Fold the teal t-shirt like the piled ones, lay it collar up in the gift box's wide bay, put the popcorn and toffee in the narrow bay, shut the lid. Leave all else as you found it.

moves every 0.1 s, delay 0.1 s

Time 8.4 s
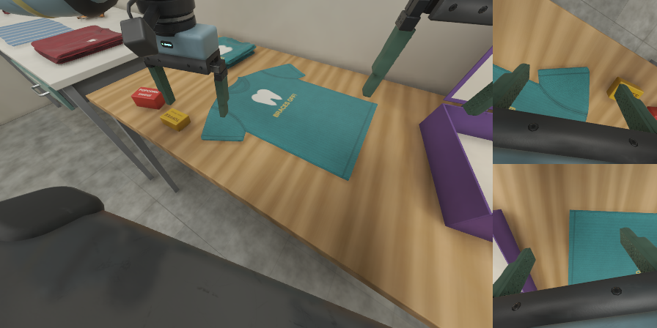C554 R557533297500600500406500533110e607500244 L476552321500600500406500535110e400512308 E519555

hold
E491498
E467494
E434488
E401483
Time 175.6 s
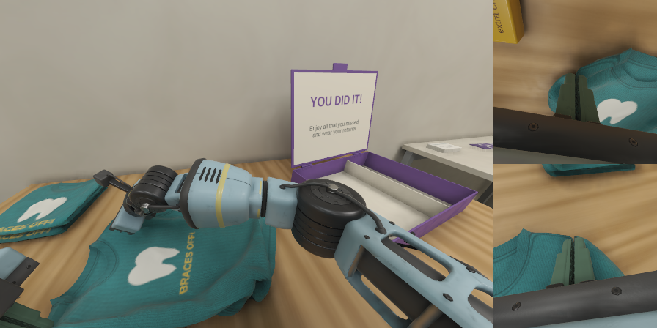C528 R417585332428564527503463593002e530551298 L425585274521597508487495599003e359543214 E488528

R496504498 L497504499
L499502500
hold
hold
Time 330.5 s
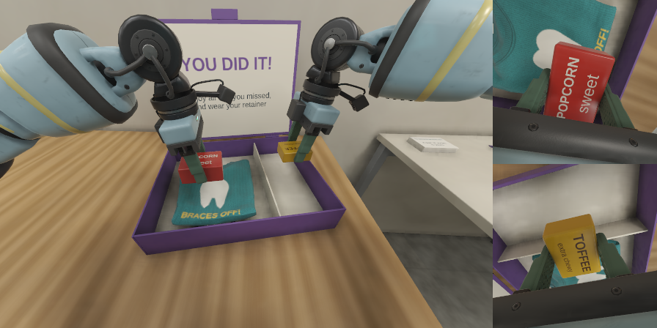C538 R531559336482598499512501401052e589512278 L478559318513599501512500401057e402531290 E503538

R500505523
R499506522
R499508520499500499500
R499512520
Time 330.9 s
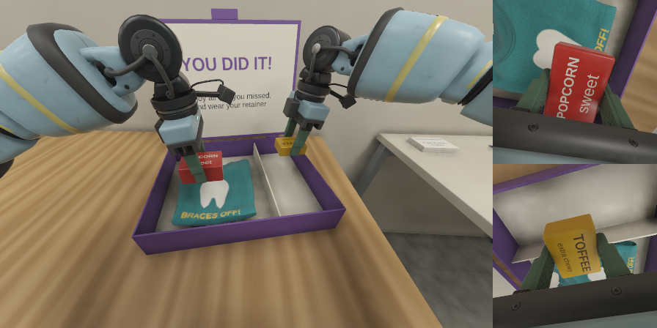C538 R531562345483598497513500401052e581516282 L478559318513599501512500401057e402531290 E503538

R498516520
R499519517501500500500
R499521513
R499522507
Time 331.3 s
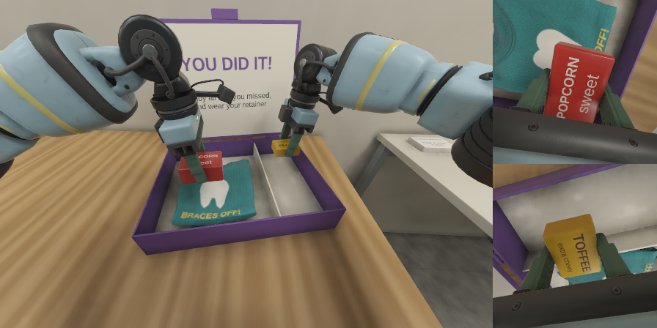C538 R530570353483599497513499401052e574522286 L478559318513599501512500401057e402531290 E503538

R499522503
R500523501
R500524501
R500522500
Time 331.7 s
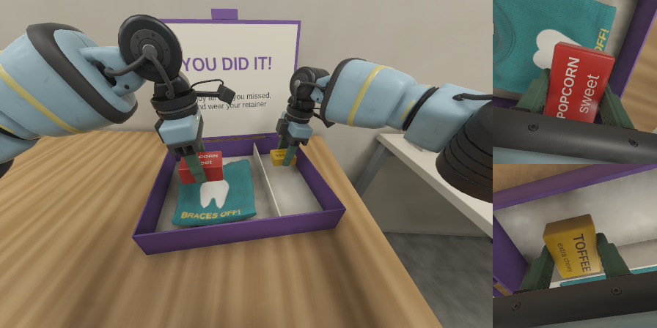C538 R530580354483599498513500401052e575527287 L478559318513599501512500401057e402531290 E503538

R500519500
R500514500
R500509500
R500503500
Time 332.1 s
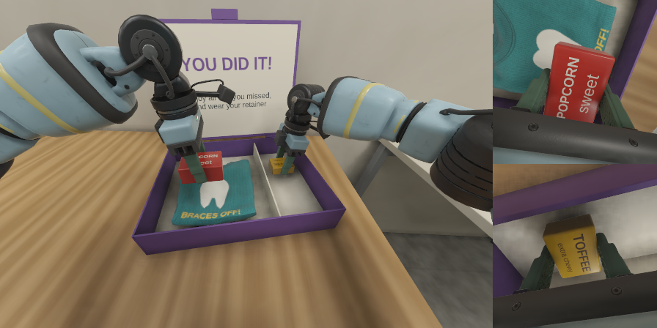C538 R530586353483599498513500401052e576530287 L478559318513599501512500401057e402531290 E503538

hold
hold
R500501500
R500503501500499501500
R501504501
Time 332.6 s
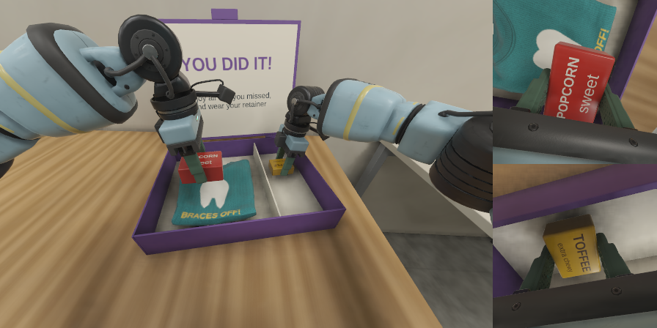C538 R530588354483598498513500401052e576531287 L478559318513599501512500401057e402531290 E503538

R501504500
R500504500
R499504500
R499503500
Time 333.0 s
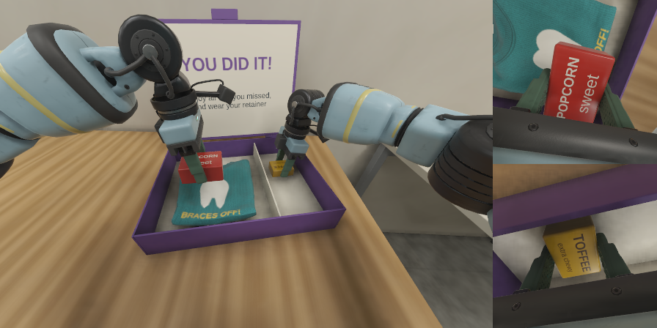C538 R530590354482598498514500401052e576532288 L478559318513599501512500401057e402531290 E503538

R500502500
R500502500
R500503500
R500500500
hold
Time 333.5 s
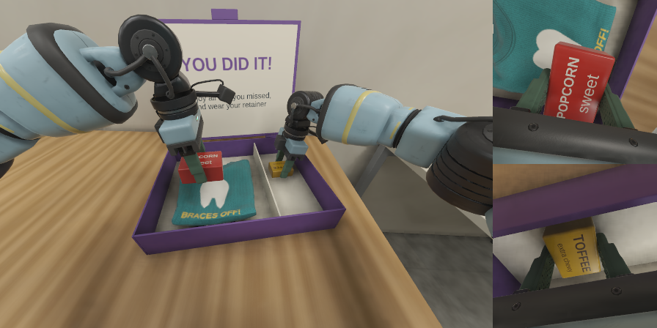C538 R530590354482598497514500401052e576532288 L478559318513599501512500401057e402531290 E503538

R500499500
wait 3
R500500500500500500520
hold
hold
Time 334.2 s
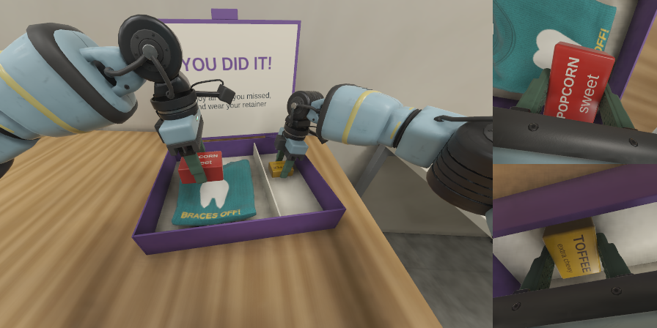C538 R530590354482598498514500401057e576532288 L478559318513599501512500401057e402531290 E503538

hold
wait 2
R500496500
R500492500
R501485500
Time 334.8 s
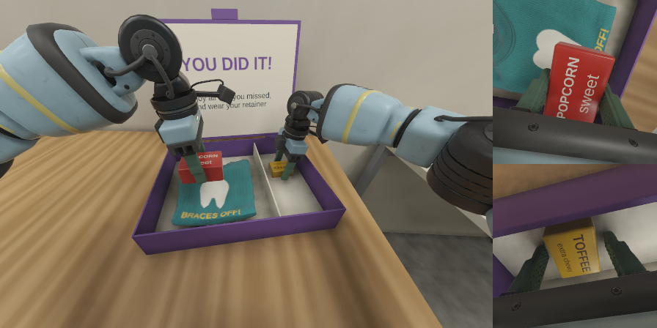C538 R530589354482598498514500401072e576531287 L478559318513599501512500401057e402531290 E503538

R502478499500501500500
R503470499
R505465498
R512462495500500499500
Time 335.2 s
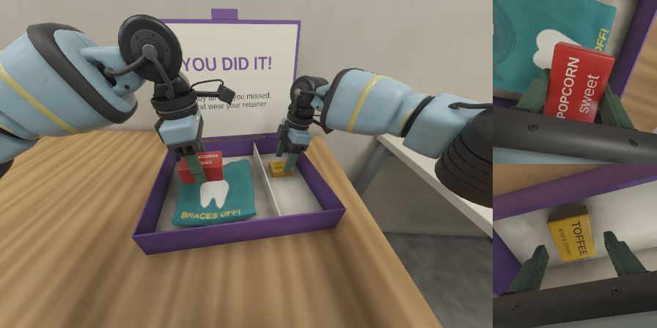C538 R531578353482598498513500401072e576525286 L478559318513599501512500401057e402531290 E503538

R519462490
R523469486500497500500
R527477484500493500497
R531483482500490500500
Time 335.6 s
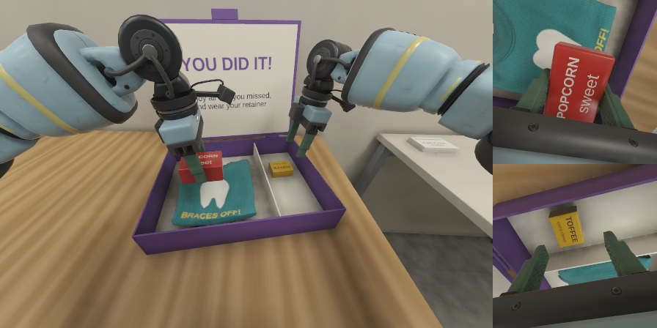C538 R540563349483599498516500401072e586518282 L478559318513599501512500401057e402531290 E503538

R534486479499489500497
R538488476499488500500 L503500500
R539489474500487500497 L506500501
R539491473500487500500 L511500502
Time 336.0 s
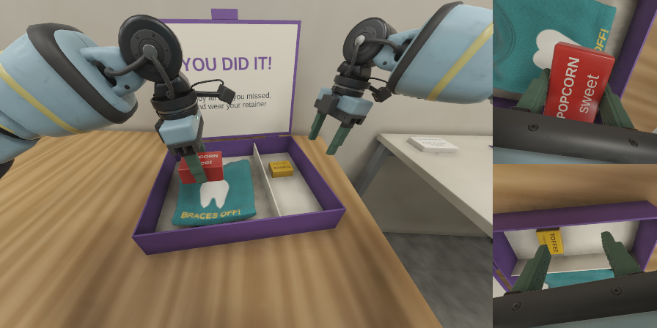C538 R555557339483598495533500406063e602516274 L479559318513599501512500401057e403531291 E503538

R537492473499487500497e531497478 L516499502
R534494474499487499500 L521500503
R531494475500487499497 L526500504
R528496475501487498500 L529501505
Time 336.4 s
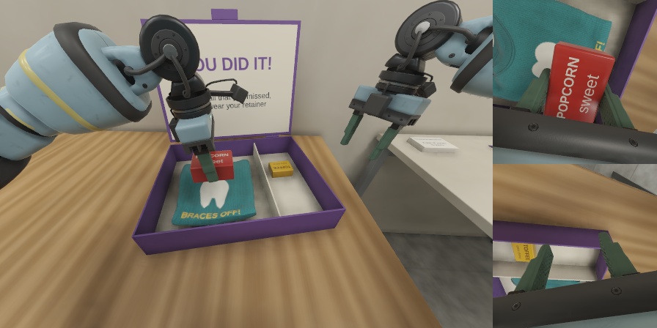C538 R570554327485599492551500414057e615516264 L486559319513599501512500401057e412530294 E503538

R526496476502486498497 L531501505
R523496477502485498500 L531501505500499500500
R522496477502485498500 L531501505
R520497478501486498500 L530501505
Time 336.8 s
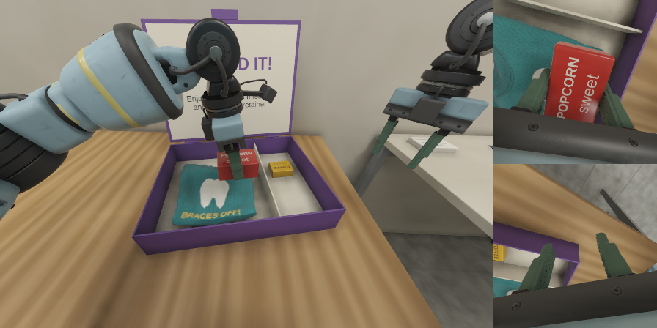C538 R581552316490599492568501427054e624517255 L500559321513599501513499401057e424529296 E503538

R518498479501487498497 L530501505501500499500
R514499483501490498500 L529501506
R510499487501492498500 L529502506
R506499491501494499500 L532504506
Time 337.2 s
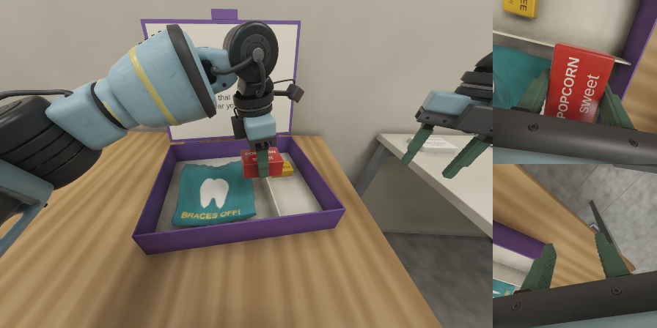C538 R588551308494600493580500440051e629519248 L513560323514599502513500401057e437528297 E503538

R504500495500497500500 L534507506
R502500498500499500500 L534510507
L532512507
L524514505
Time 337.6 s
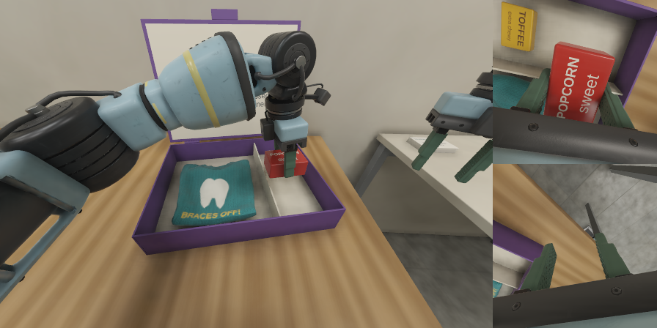C538 R589551305495600493583500444051e630520247 L528563326514599502513500401057e453529295 E503538

L516516503
L509520502
L504524500
L502527500
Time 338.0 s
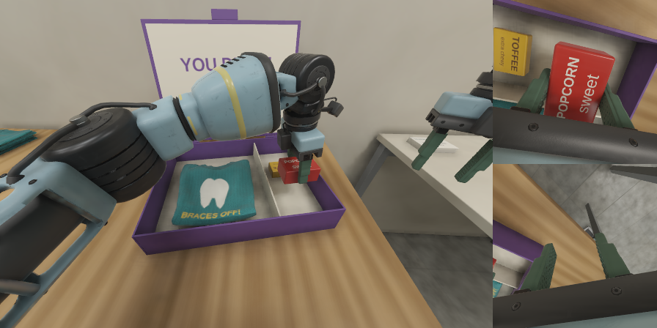C538 R589551306495600493583500444051e630520247 L534570327514599502513500401057e457532294 E503538

L501528500500499500500
L501526501
L500521500
L500515500
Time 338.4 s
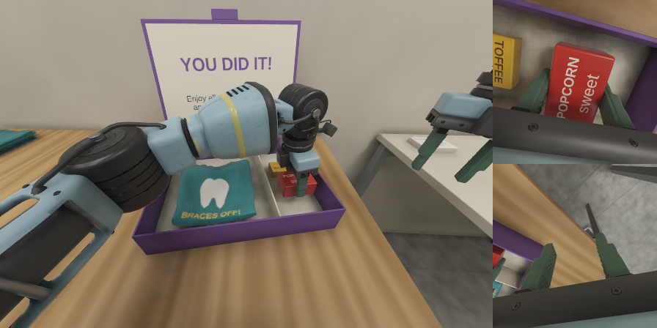C538 R589551306495600493583500444051e630520247 L535583327514599502514500401057e456540295 E503538

L500509500
L500504500
hold
hold
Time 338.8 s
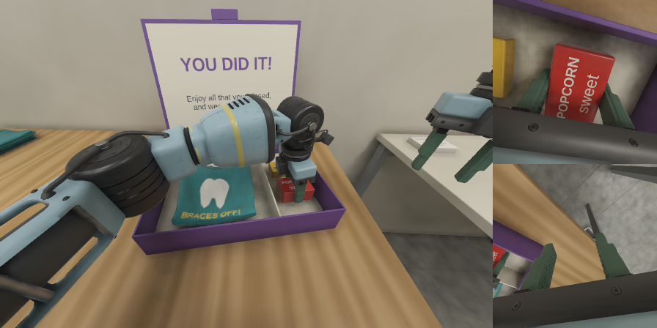C538 R589551306495600493583500444051e630520247 L535586327514599502513500401057e456541295 E503538

L500501500
L500502499500501500500
L500504499
L500504500
L500504500
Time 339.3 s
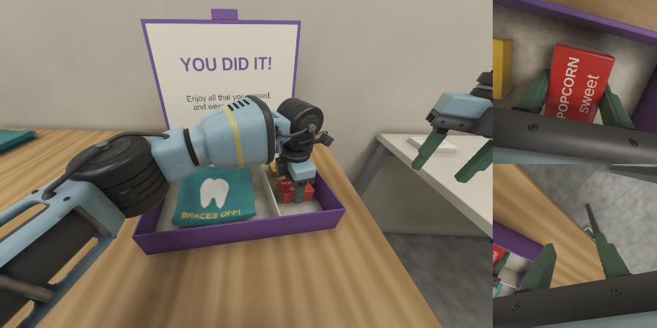C538 R589551306495600493583500444051e630520247 L535588326514599502513500401057e456542296 E503538

L500503500
L500503500
L500502500
L500500500
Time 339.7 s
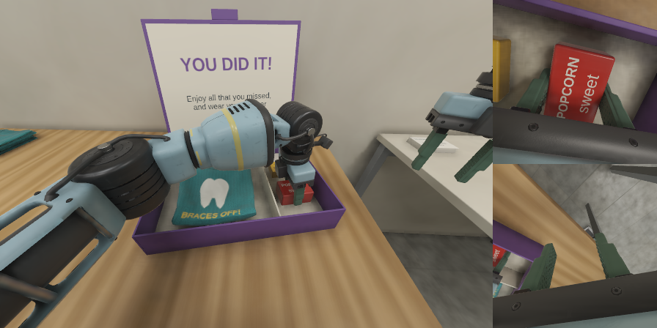C538 R589551306495600493583500444051e630520247 L535589327514599502513500401057e455542296 E503538

hold
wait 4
L500500500500500500521
hold
hold
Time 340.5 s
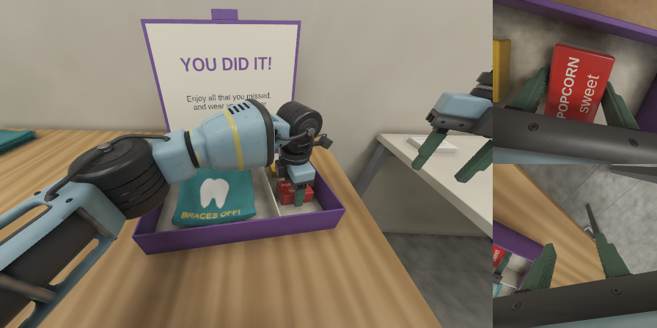C538 R589551306495600493583500444051e630520247 L535589327514599502513500401073e455542296 E503538

hold
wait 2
L500498500
L500496500
L500491500
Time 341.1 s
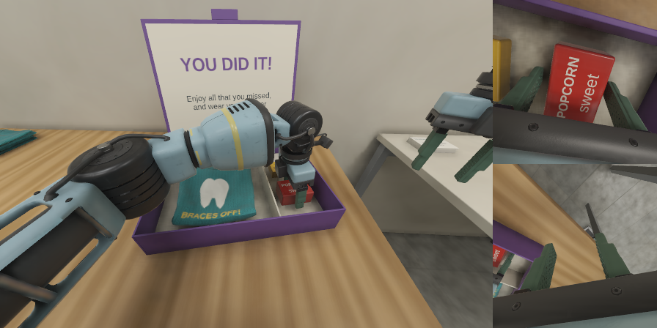C538 R589551306495600493583500444051e630520247 L535588327514599502513500401078e455542296 E503538

L499488500499500500500
L499484500
L498480500
L496475500
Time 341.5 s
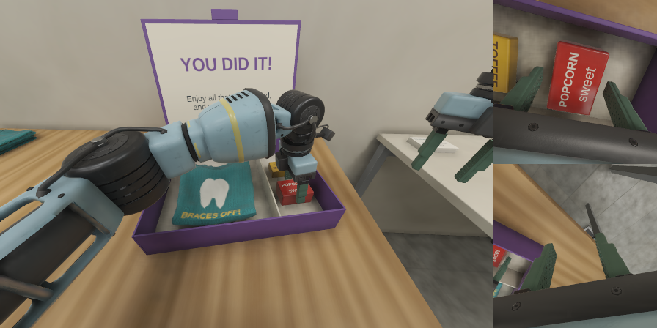C538 R589551306495600493583500444051e630520247 L534581327514599501513500401078e456538295 E503538

L494471499500499500497
L489468498500500501496
L484466498500500500500
L481469498501498496500
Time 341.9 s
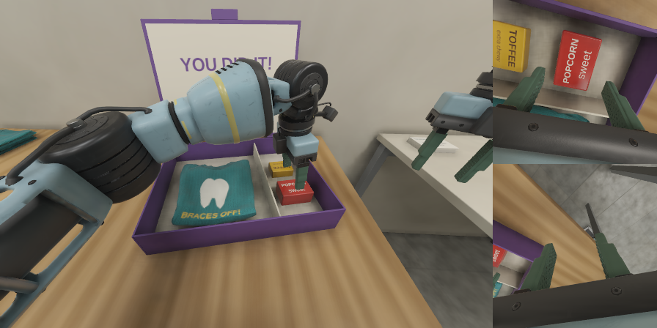C538 R589551306495600493583500444051e630520247 L530567326514599502513500401074e452531295 E503538

L479474499502497493497
L475478500503496490500
L472481501503495488497
L469484502503494488500
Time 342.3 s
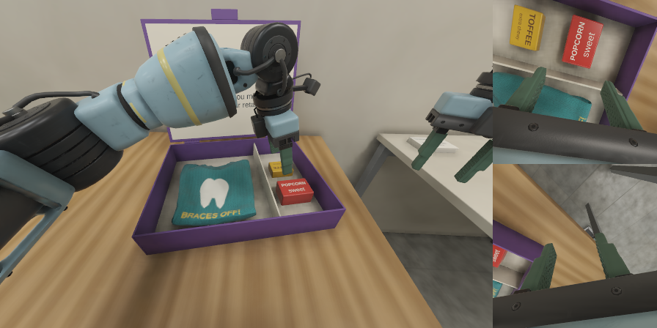C538 R589551306495600493583500444051e630520247 L519557326527596507519501402068e434530297 E503538

L466485503503494488500
L464486504503495487500
L462486504503495487497
L461487505503495488496
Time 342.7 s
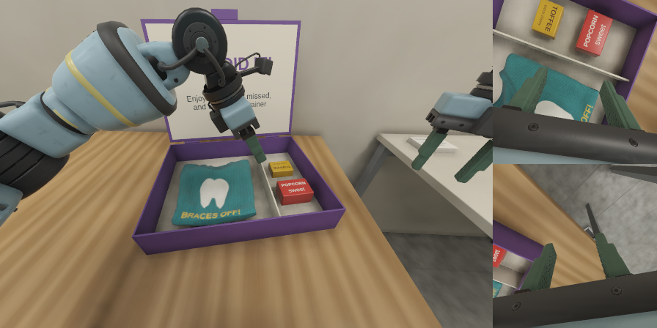C538 R589551306495600493583500444051e630520247 L503550328545588514528501404065e412534294 E503538

L461487506503495488497
L462487507503495488500
L462486508503495488497
L463485508503495487500
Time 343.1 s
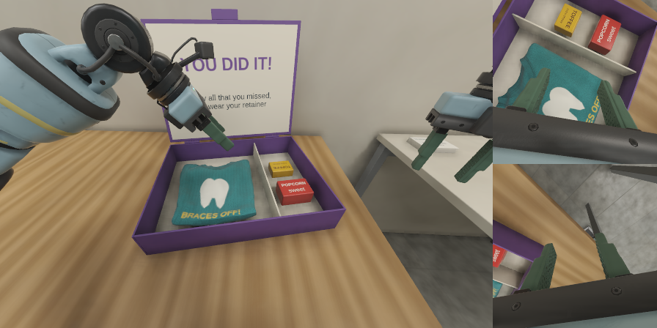C538 R589551306495600493583500444051e630520247 L486544331559578522535500406059e394540287 E503538

L465484508504495487500
L464483509504494488500
L462482510503494488497
L460482511504494488500e474505476
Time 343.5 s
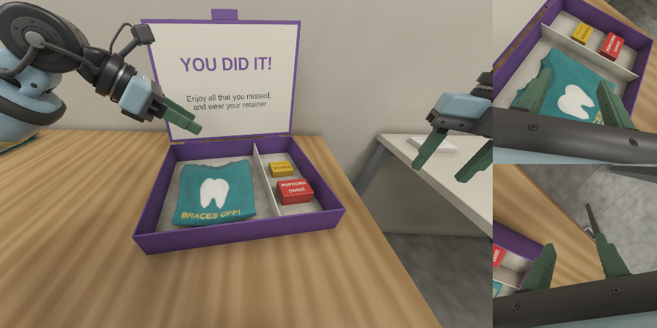C538 R589551306495600493583500444051e630520247 L470537335571564531543497410056e380544278 E503538

L458482511504494488500e475504475
L457480512504494488500
L457480514504494488500
L459481515504494488500
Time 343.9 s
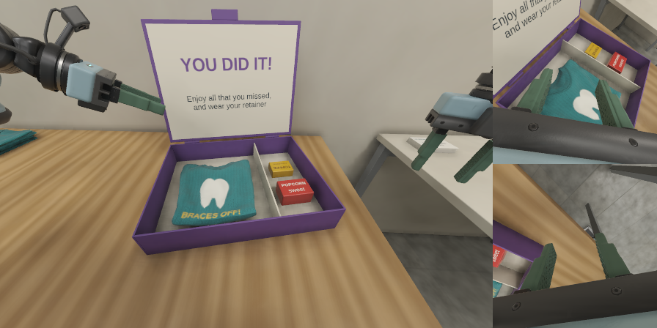C538 R589551306495600493583500444051e630520247 L451528341578548541550493414056e370547268 E503538

L461482516504494488497
L463482518504494488500
L465483520504494488500
L470484522504494488500
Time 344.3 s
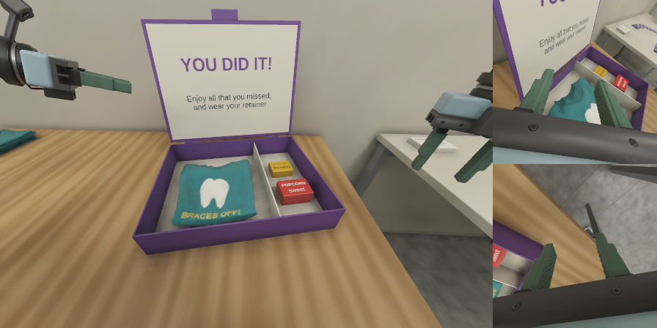C538 R589551306495600493583500444051e630520247 L435520349581530551556488418053e367549263 E503538

L474485524504494488497
L480487526504494488496
L486489527504495489500
L492491530502496494500
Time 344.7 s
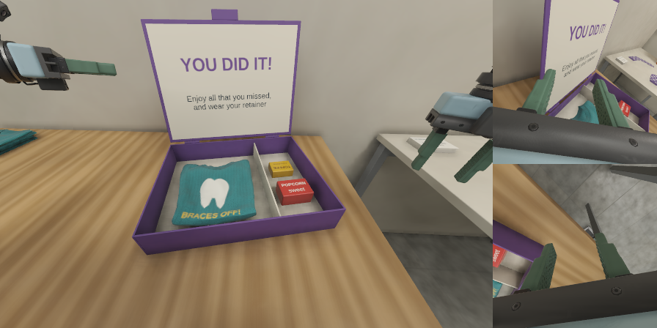C538 R589551306495600493583500444051e630520247 L426514361580513558560482422049e369551266 E503538

L498494532
L502495531
L504497529500500500500
L505498527
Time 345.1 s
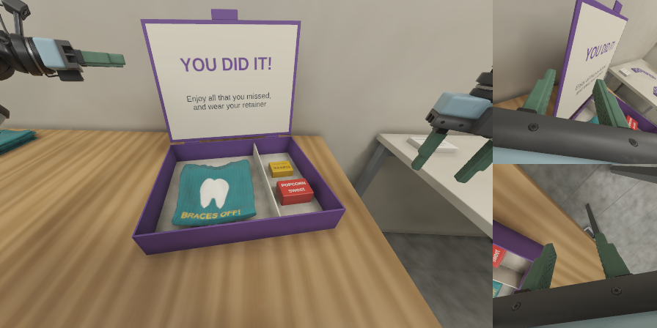C538 R589551306495600493583500444051e630520247 L426512374580512559561481423049e379548276 E503538

L506498524
L506499520
L505499515
L503499510
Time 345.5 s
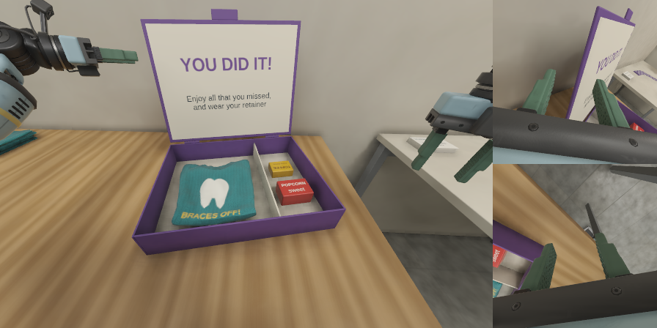C538 R589551306495600493583500444051e630520247 L429511383580512559561481423049e387544283 E503538

L502500506
L501500503
hold
hold
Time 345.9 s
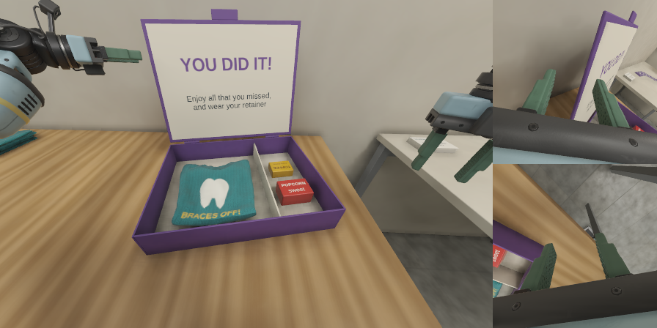C538 R589551306495600493583500444051e630520247 L430511385579512560561482423049e389543284 E503538

hold
L504501499500500499500
L508502499501500499497
L512502502
L514501506500500499497
